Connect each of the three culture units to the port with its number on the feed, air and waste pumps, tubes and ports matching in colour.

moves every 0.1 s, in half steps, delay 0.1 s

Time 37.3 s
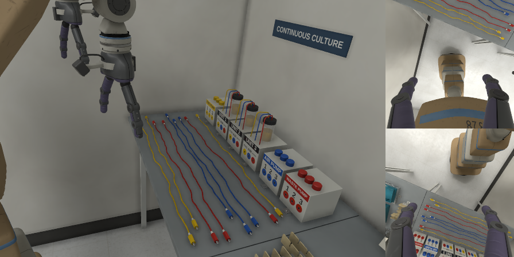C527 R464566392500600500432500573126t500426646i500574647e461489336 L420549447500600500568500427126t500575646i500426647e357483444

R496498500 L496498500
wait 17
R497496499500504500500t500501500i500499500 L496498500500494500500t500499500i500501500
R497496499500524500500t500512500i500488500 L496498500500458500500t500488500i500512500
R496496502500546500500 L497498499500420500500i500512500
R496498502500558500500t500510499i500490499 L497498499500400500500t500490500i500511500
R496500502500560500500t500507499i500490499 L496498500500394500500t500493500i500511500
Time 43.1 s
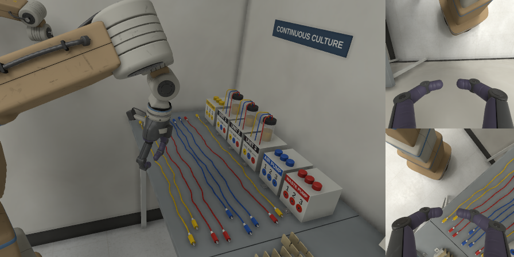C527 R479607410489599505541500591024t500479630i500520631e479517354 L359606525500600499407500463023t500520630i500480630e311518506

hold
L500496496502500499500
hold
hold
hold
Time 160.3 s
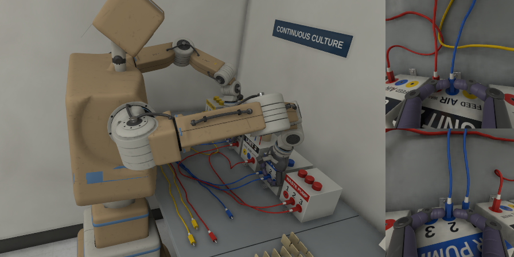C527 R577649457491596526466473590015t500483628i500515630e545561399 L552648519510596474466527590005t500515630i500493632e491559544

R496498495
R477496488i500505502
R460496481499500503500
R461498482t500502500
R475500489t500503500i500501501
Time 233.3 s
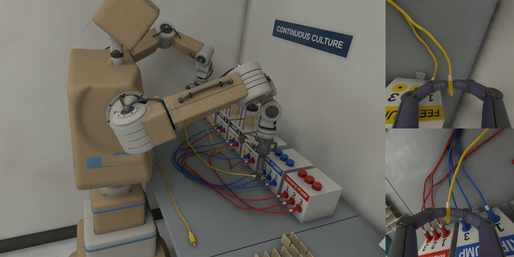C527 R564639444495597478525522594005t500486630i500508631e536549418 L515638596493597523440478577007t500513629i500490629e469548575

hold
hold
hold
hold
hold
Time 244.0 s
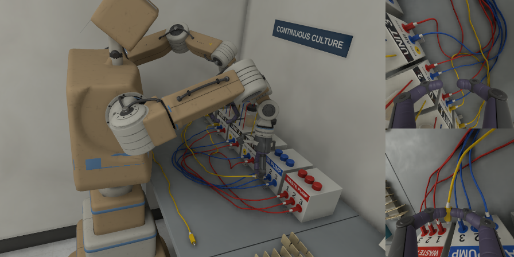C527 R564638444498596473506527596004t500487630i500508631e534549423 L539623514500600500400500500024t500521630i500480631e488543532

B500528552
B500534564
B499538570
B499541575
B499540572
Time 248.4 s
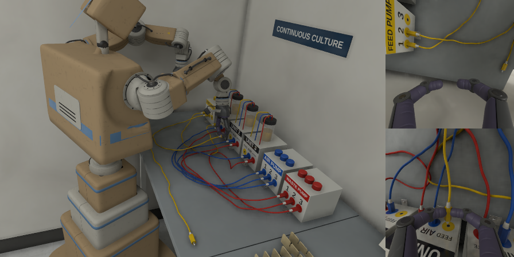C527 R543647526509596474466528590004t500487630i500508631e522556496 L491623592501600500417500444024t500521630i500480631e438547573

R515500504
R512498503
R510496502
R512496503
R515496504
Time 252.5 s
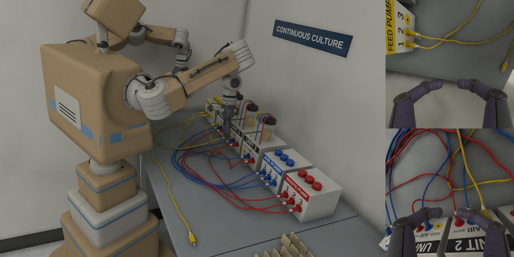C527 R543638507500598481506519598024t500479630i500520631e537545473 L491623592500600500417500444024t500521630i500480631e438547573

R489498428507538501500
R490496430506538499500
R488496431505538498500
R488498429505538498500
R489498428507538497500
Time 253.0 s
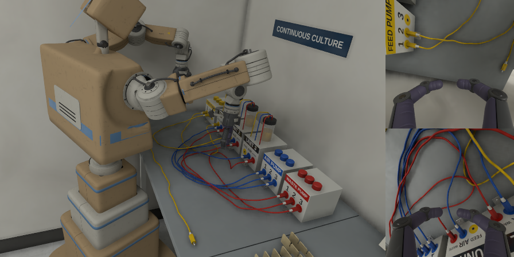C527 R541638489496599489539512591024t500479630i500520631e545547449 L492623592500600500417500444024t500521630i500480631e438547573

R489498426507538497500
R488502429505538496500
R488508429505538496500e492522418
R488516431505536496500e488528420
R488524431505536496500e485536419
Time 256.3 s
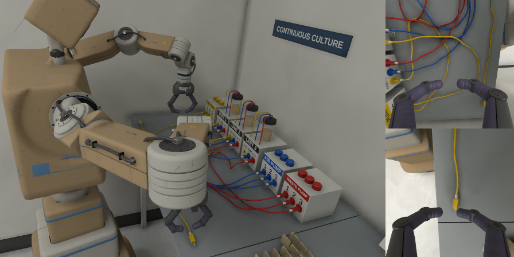C527 R507646391500600500595500531024t500479630i500520631e498561342 L497623532500600500405500468024t500521630i500480631e440548528

hold
hold
hold
hold
hold
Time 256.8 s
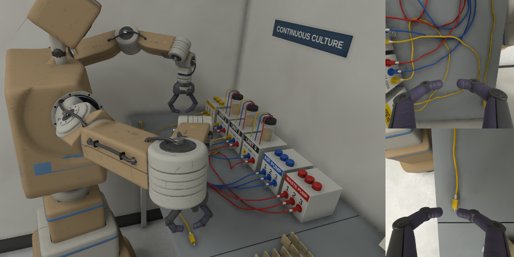C527 R507646391500600500595500531024t500479630i500520631e497561342 L497623532501600500405501468024t500520630i500480631e440548528

hold
L480504509503500501500
R500496500 L463512521508500503500e483486536
R501496502 L439522536512500503500e473480561
R501496502 L422530546518500505500e466484570
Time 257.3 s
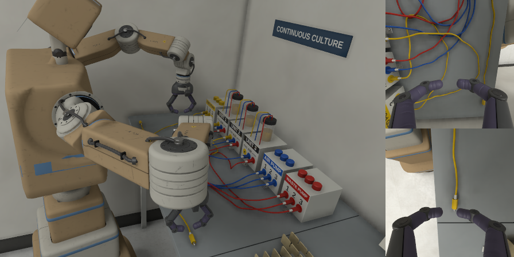C527 R507646391500600500595500531024t500479630i500520631e497562342 L494624534500600502405500468024t500520630i500480631e439546532

R501496502 L412534553519500507500e467494568
L408536555519500507500e468498560
R502498499 L408536555519500507500
R503498501 L409536556521500508500
R503498501 L409538556521500508500
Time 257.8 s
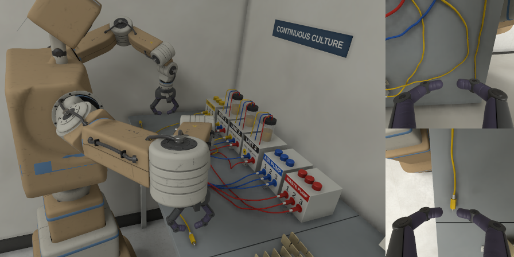C527 R508646391500600500595500531024t500479630i500520631e497561342 L473633548495598518405501468024t500520630i500480631e429543550

R503496501 L409536556521500508500
R503496501 L412536553519498509500
R503496501 L414534552519498509500e485514524
L433528541516500506500e490510516
R500496500 L449518532512500503500
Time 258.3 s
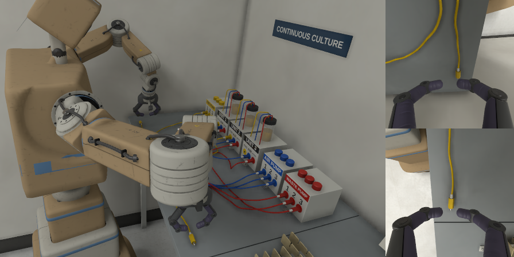C527 R509646391500600500595500531024t500479630i500520631e498561343 L451643562488593535405500467024t500520630i500480631e423547560

R500496500 L472508517
L487502506
R498498501
hold
hold
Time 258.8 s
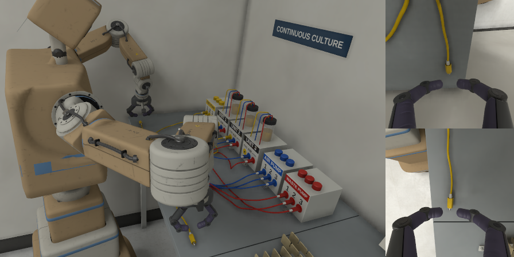C527 R510646391500600500595500531024t500479630i500520631e498561343 L444646566487591540405501467024t500520630i500480631e421548562

L498498501
L501498502
L503498501
hold
L498496501
L498496501500500500500
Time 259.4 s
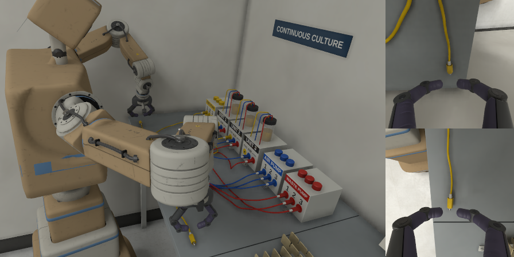C527 R510646391500600500595500531024t500479630i500520631e498561343 L445646566487591540405500467024t500520630i500480631e421548562

L498498501
R498502501 L498504501
R497516503500504500500 L496518502
R499530507500506500500 L498532501
R499538507 L498540501
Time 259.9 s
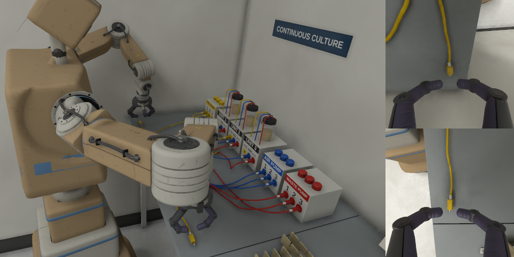C527 R510649391500600500596500529024t500479630i500520631e498562343 L445648566486591540405500467024t500520630i500480631e422549562

R498538505502502499500 L498540501500500500500
R496534502502502499500 L497536499
R497526499 L496528500
R497512499 L497514499
hold
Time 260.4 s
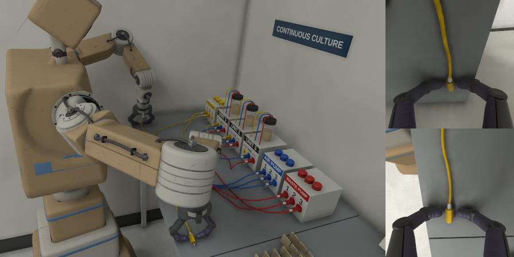C527 R510657392500600500596500527023t500480630i500519630e501565345 L445657566486591540405500467023t500520629i500480630e425557562

hold
Rt500503500i500495500 Lt500496501i500504501
hold
Rt500503500 Li500504501
Rt500503501i500496501 L496502502t500498501i500504501
Rt500503501i500496501 Lt500498501i500504501
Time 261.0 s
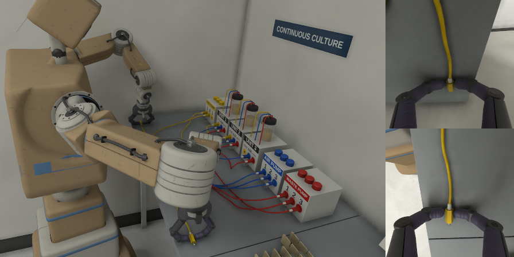C527 R510658392500600501596500527016t500483629i500515630e501565345 L445657566486591540405500467016t500516629i500484630e425557562

Rt500503501i500496501 Lt500498501i500504501
Rt500499500i500499500 Lt500497501i500504501
Rt500509494i500484490 Lt500496497i500509495
Rt500518487i500473478 Lt500487491i500522484
Rt500522484i500469472 Lt500486490i500522483
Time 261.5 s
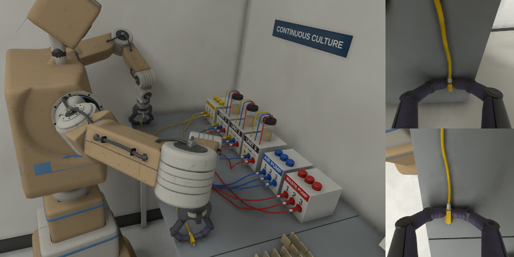C527 R510658392500600501596500527008t500486628i500510629e501565345 L445657566486591540405500467008t500514629i500488630e425557562

Ri500470475 Lt500487493i500520488
Rt500521486i500469475 Li500521487
Ri500469474 Lt500487492i500522486
Lt500486492
Rt500521485i500468473 Lt500486491i500523484
R496496502 L497496499
R497478503 L497482499t500485490i500524483
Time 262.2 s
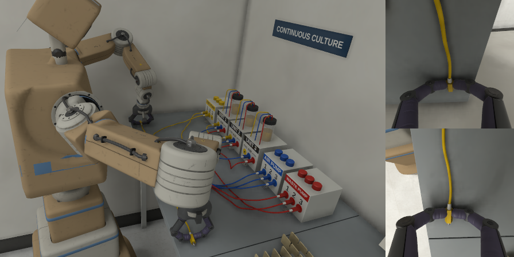C527 R510657392500600500596500527006t500488628i500510629e500565345 L445657566486591540405500467007t500513628i500489629e425557562

R497458508500498500500 L498464496i500525483
R499436518498490501500i500468470 L503446492498506501500t500484489i500525482
R503426531497480503500 L509438487496512502500t500486491i500522485e490452492
R511434543498472505500 L518446485493520503500t500489493i500517489e491454489
R514448551498466505500 L525458482491528504500t500490494i500516490e495468489
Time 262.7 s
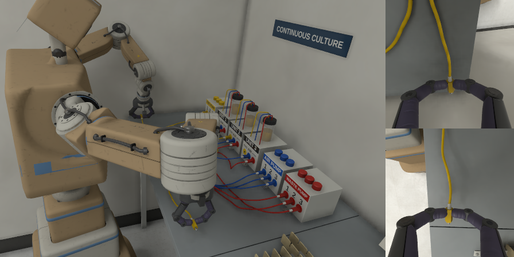C527 R511645397499600500593501536006t500488629i500510630e501560347 L447646564488591539404499473007t500513629i500490630e423550561

R515462553496462506500 L526464480489532505500
R514472555496460506500 L526468480489532505500
R514484555496460506500 L526474480487532506500
R513492553495462504500 L528480479490532507500
R515496553497462503500 L529486481490532507500
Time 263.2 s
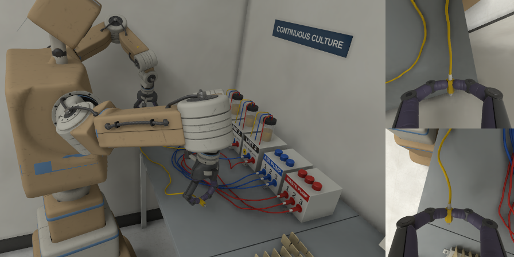C527 R515638410494600495576508565006t500488629i500510630e508550363 L454639559494594532400493501006t500513629i500490630e421543559

R513498553497462503500 L527490481490530507500
R513498553495462504500 L526494480491530509500
R514498555495462502500e509484584 L528496479491532509500
R516498554495462502500e506488581 L528498479491532509500
R514498555495460502500e502492582 L528496479493532508500
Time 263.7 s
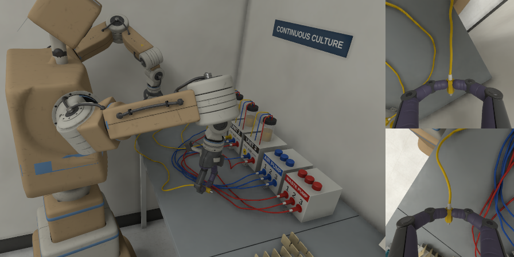C527 R519638424493599488549513586006t500488629i500510630e512547382 L462637554495596526405487529006t500513629i500490630e424542556

R511498554495462502500 L530496478493532510500
R513498553496462500500 L530496478493532510500
R512498552496462500500 L530496478494532511500
R513498553494460501500 L528496479496532511500
R513498553494460501500 L529498476496532511500
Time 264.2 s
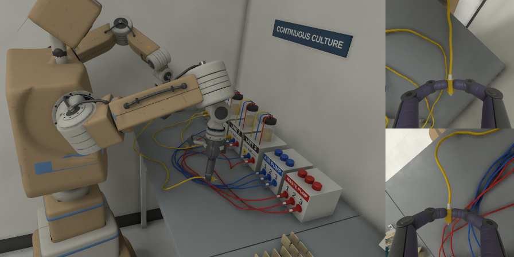C527 R523638437497598482517519597005t500488629i500510630e511546402 L470637548492597522419481555006t500513629i500490630e429543549

R513496553494460501500 L530498478496532511500e530506449
R512496552495462498500 L529496476497530512500
R512498552495462498500 L530494478499530512500
R512498552495462498500 L527496477499530512500
R511498548495466498500 L524498480500528509500
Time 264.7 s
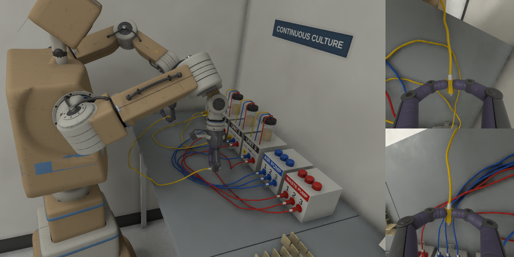C527 R527638451504597476483524596005t500488629i500510630e505547421 L479637543488597522439475576006t500513629i500490630e436544537

R508498538497474497500 L518498485501522506500
R505498526497480497500 L512498488502514504500
R500498511 L504498494501506502500
hold
hold
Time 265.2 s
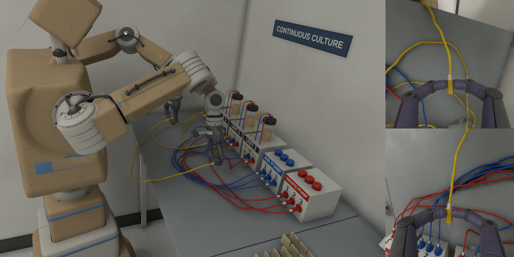C527 R529638458509596474467528590005t500488629i500510630e499549432 L482637540486596524452472583006t500513629i500490630e440547528

hold
hold
L496496500500500500500
R498498495
hold
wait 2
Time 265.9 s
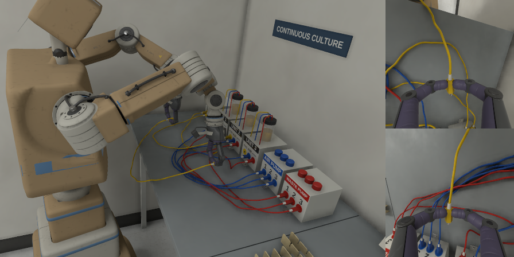C527 R529638458509596474467528590005t500488629i500510630e500548431 L482637540486596524452472583006t500513629i500490630e440547528

hold
hold
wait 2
B501500500
B505503500
B513506501
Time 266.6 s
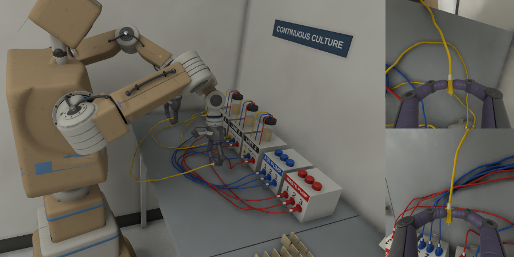C527 R529638458509596474467528590005t500488629i500510630e500548431 L482637540486596524452472583007t500513629i500490630e440547528

B522511501
L499500503 B529514501
B534517501
B538518502
B541520502
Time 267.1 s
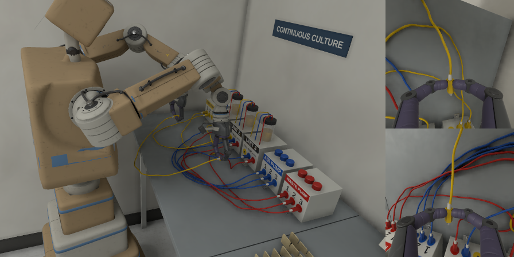C527 R536639469509596474467528590005t500488629i500510630e507549442 L489637551486596524452472583007t500513629i500490630e447547538

Ri500468469 B541520502
B539519501
B535517501
L495496498 B529514501
B522511501
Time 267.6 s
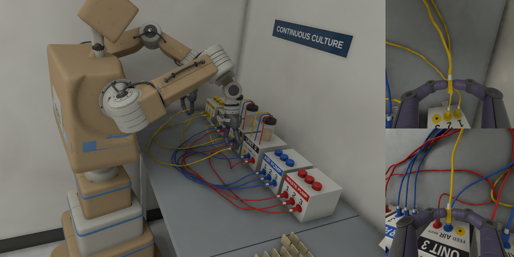C527 R549638488510596474466528590005t500488629i500510630e519548461 L501637569486596524451472583007t500513629i500490630e459547557

B514507501
hold
hold
hold
hold
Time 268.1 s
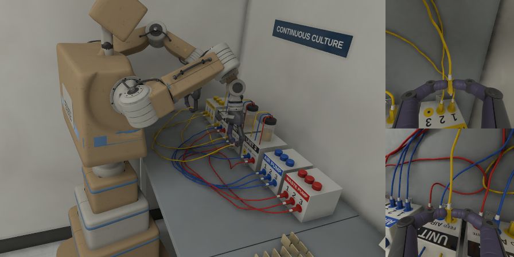C527 R552638494510596474466528590005t500488629i500510630e523548467 L504637575486596524451472583007t500513629i500490630e462546563

hold
hold
hold
hold
hold
hold
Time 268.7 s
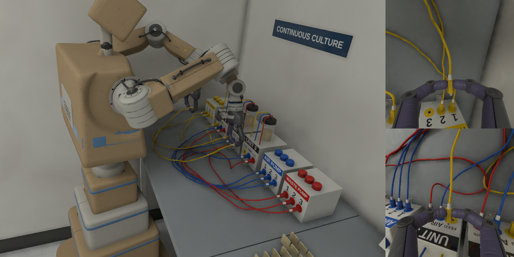C527 R552638494510596474466528590005t500488629i500510630e523548467 L504637575486596524451472583007t500513629i500490630e462547563

Li500517489
R497500499
R500512500
R503526501
R505540502
R508542503
R513532505
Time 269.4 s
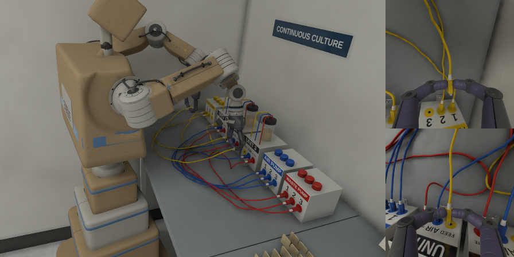C527 R553645495509596474466528590005t500488629i500510630e524552468 L504637575486596524451472583007t500513629i500490630e462547563

R518518505
R516506506
R513500505
R511498504
R511496504
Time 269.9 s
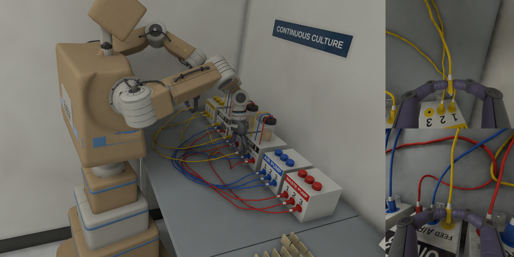C527 R558649496509596474466528590005t500488629i500509630e523559472 L504637575486596524451472583007t500513629i500490630e462547563

R511496504
R512496503
R513496505
R516496506t500521483i500469471
R512498503
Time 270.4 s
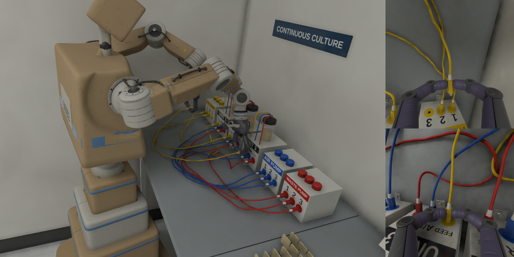C527 R559649497509596474466528590005t500488629i500509630e521561474 L504637575486596524451472583007t500513629i500490630e463547563

R512496503
R515496504
hold
hold
R502498499
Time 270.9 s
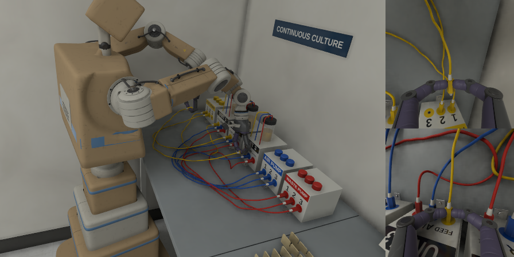C527 R560649497509596474466528590005t500487629i500509630e520562475 L504637575486596524451472583007t500513629i500490630e463547563

R494498496
R491498495
hold
hold
hold
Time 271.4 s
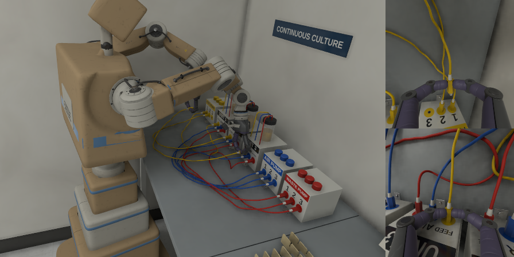C527 R560649497510596474466528590005t500488629i500509630e522560473 L505637575486596524451472583007t500513629i500490630e463547563

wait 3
R492498497t500517488i500474479
Rt500506496i500489494
Rt500499500i500501500
Rt500497500i500503500
Rt500495500i500505500
Rt500491501i500511501
